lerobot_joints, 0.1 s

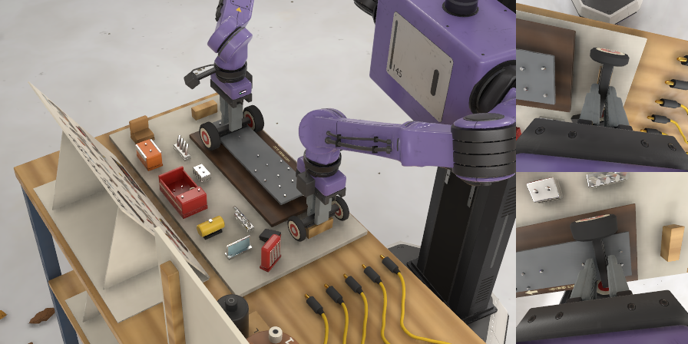R joints 125 55 48 120 77 83 24, 437 -226 855, 0 0 -100, 13 -99 0, 21. L joints 120 34 55 122 83 74 -116, 396 99 840, 0 0 -100, -13 99 0, 13. Torso joints 668. Base. Camera 969 1025 1914, -32 -67 -67, -90 43 0
{"right_j1.pos": 124.8, "right_j2.pos": 54.8, "right_j3.pos": 47.7, "right_j4.pos": 119.7, "right_j5.pos": 77.4, "right_j6.pos": 82.6, "right_j7.pos": 24.3, "right_grip.pos": 23, "left_j1.pos": 119.6, "left_j2.pos": 33.8, "left_j3.pos": 54.8, "left_j4.pos": 121.6, "left_j5.pos": 82.5, "left_j6.pos": 74.3, "left_j7.pos": -116.1, "left_grip.pos": 14, "t1.pos": 668.3, "forward.pos": 0.0, "left.pos": 0.0, "turn_left.pos": 0.0}

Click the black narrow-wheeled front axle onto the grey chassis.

{"right_j1.pos": 127.6, "right_j2.pos": 52.3, "right_j3.pos": 49.9, "right_j4.pos": 113.4, "right_j5.pos": 81.7, "right_j6.pos": 87.6, "right_j7.pos": 17.5, "right_grip.pos": 23, "left_j1.pos": 123.0, "left_j2.pos": 33.1, "left_j3.pos": 58.2, "left_j4.pos": 120.6, "left_j5.pos": 86.6, "left_j6.pos": 78.7, "left_j7.pos": -118.9, "left_grip.pos": 0, "t1.pos": 668.4, "forward.pos": 0.1, "left.pos": 0.0, "turn_left.pos": 0.0}
